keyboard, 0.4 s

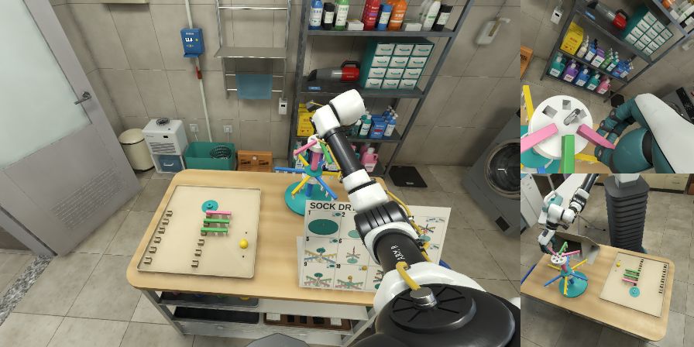R 268 458 668, 5 100 6, 43 -8 90, 6, tips 16 36 124, 25 57 126, 5 57 125, -10 43 56, -22 42 51. Base. Head -30 42. Camera 790, 0 67 74, 100 0 0

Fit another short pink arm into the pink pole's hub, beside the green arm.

> a10 s13 e15 x6
